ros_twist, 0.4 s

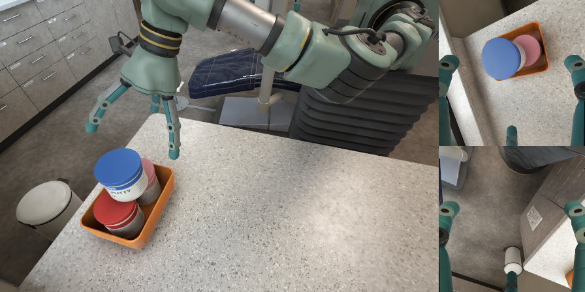R 380 47 316, 0 0 -100, 0 100 0, 142, tips 0 -82 147, 71 41 147, -71 41 147. L 544 653 259, 30 27 -91, 22 -95 -21, 142, tips 0 82 147, 71 -41 147, -71 -41 147. Camera 314 908 550, 20 -64 -74, -96 -28 -1

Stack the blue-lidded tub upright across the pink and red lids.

right_twist: {linear: {x: 0.001, y: 0.000, z: 0.000}, angular: {x: 0.00, y: 0.00, z: 0.00}}
right_gripper: {position: 0.142}
right_thumb: {thumb_x: 0.000, thumb_y: 0.000, thumb_z: 0.000}
right_index: {index_x: 0.000, index_y: 0.000, index_z: 0.000}
right_middle: {middle_x: 0.000, middle_y: 0.000, middle_z: 0.000}
left_twist: {linear: {x: -0.010, y: -0.011, z: 0.015}, angular: {x: 0.00, y: 0.00, z: 0.00}}
left_gripper: {position: 0.142}
left_thumb: {thumb_x: 0.000, thumb_y: 0.000, thumb_z: 0.000}
left_index: {index_x: 0.000, index_y: 0.000, index_z: 0.000}
left_middle: {middle_x: 0.000, middle_y: 0.000, middle_z: 0.000}
